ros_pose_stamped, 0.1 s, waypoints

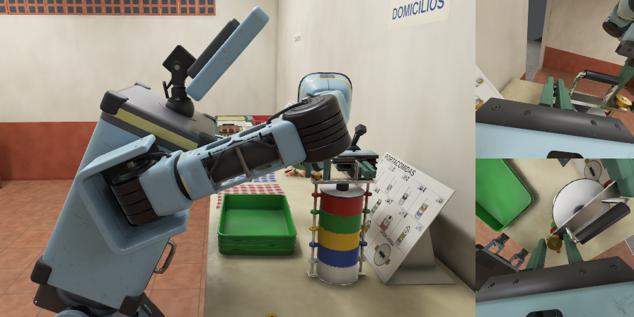R 458 -14 296, 0 0 -100, 87 -49 0, 35. L 596 -16 296, 0 -100 -8, -100 0 0, 7. Base. Camera 189 -928 580, 7 97 -25, 100 -7 0
right_pose: {position: {x: 0.4579, y: -0.0140, z: 0.2957}, orientation: {x: -0.864, y: -0.503, z: 0.002, w: 0.001}}
right_gripper: {position: 0.0346}
left_pose: {position: {x: 0.5955, y: -0.0158, z: 0.2956}, orientation: {x: 0.521, y: -0.521, z: 0.478, w: 0.479}}
left_gripper: {position: 0.0072}
base: {forward: 0.0000, left: 0.0000, turn_left: 0.000}

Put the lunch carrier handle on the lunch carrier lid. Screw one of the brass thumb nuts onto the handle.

right_pose: {position: {x: 0.4576, y: -0.0143, z: 0.2955}, orientation: {x: -0.865, y: -0.501, z: 0.002, w: 0.001}}
right_gripper: {position: 0.0156}
left_pose: {position: {x: 0.5954, y: -0.0152, z: 0.2955}, orientation: {x: 0.523, y: -0.521, z: 0.477, w: 0.477}}
left_gripper: {position: 0.0053}
base: {forward: -0.0003, left: 0.0000, turn_left: 0.000}
